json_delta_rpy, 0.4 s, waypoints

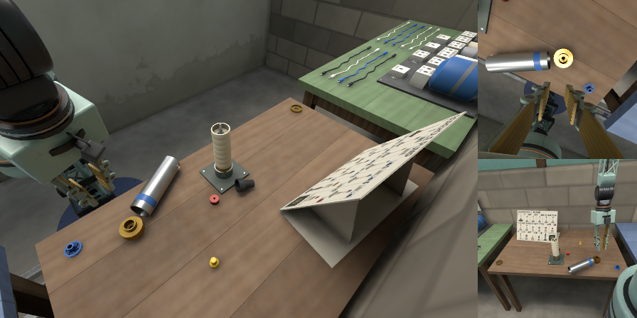R 86 -468 175, -4 24 -97, -94 -33 -4, 34. Camera 136 -888 584, 44 50 -74, 75 -67 0

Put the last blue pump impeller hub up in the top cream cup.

{"arm": {"position": {"x": -124.9, "y": 19.8, "z": -97.6}, "rotation": {"roll": 5.7, "pitch": 4.4, "yaw": -7.3}, "grip": 0.20}}
